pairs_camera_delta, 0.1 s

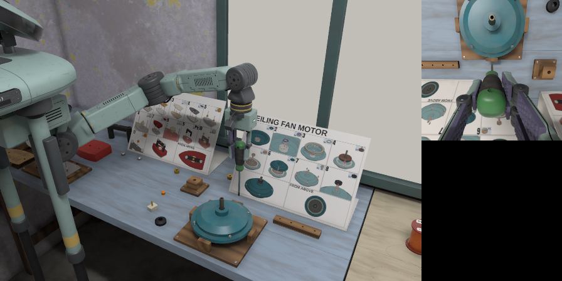R 91 39 1116, 2 88 47, -86 -23 46, 31. Base. Camera 1569, -2 -88 -47

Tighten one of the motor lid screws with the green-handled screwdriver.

position x=+1 y=-17 z=-10 rotation rx=-0.1 ry=-4.9 rz=-2.6 grip=-9 | base forward=+0 left=+0 turn_left=+0.0
